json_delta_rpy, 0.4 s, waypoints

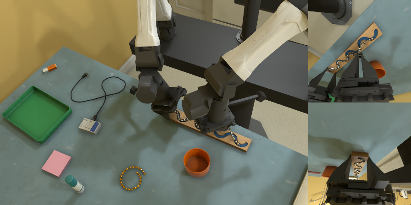R 368 -120 814, 0 50 -87, -100 0 -1, 45. L 369 86 866, 7 -6 -100, 63 77 0, 7. Camera 800 237 1650, -43 -42 -80, -52 84 -16

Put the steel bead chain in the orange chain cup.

{"right": {"position": {"x": 0.2, "y": -0.1, "z": 0.0}, "rotation": {"roll": 0.0, "pitch": -0.1, "yaw": 0.1}, "grip": 0.58}, "left": {"position": {"x": -5.4, "y": -11.8, "z": 136.8}, "rotation": {"roll": -13.8, "pitch": -16.0, "yaw": 1.5}, "grip": 0.07}}
